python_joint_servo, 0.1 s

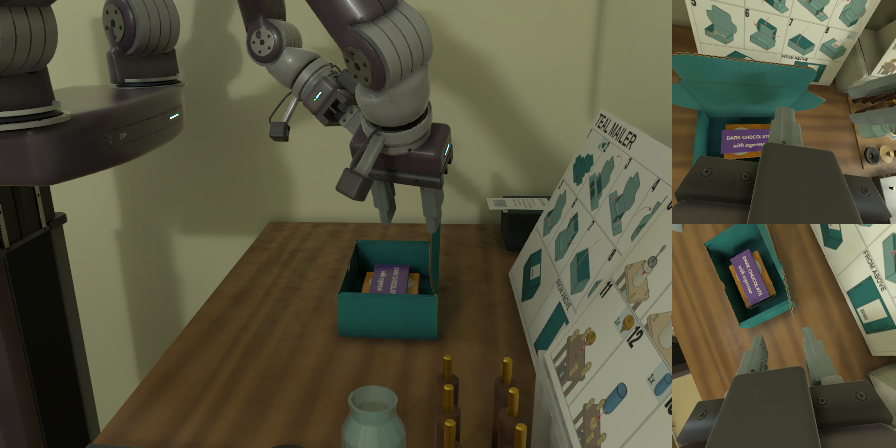R joints 13 53 0 88 -138 -50 61, 537 -185 1007, 7 51 -85, 96 -25 -7, 44. L joints -30 14 45 102 16 -31 4, 497 -27 1050, 73 -25 -64, -20 -97 15, 0. Torso joints 806. Base. Camera 565 -874 1225, -16 94 -31, 99 15 -4
right.servo_j([0.234, 0.933, -0.001, 1.540, -2.401, -0.872, 1.067])
right.gripper.move(0.044)
left.servo_j([-0.525, 0.237, 0.786, 1.776, 0.283, -0.548, 0.076])
left.gripper.move(0.000)
torso.move(0.806)
base.move(0.000, 0.000, 0.000)

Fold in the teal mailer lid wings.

right.servo_j([0.205, 0.977, -0.016, 1.480, -2.420, -0.899, 1.092])
left.servo_j([-0.540, 0.310, 0.621, 1.691, 0.569, -0.379, -0.064])
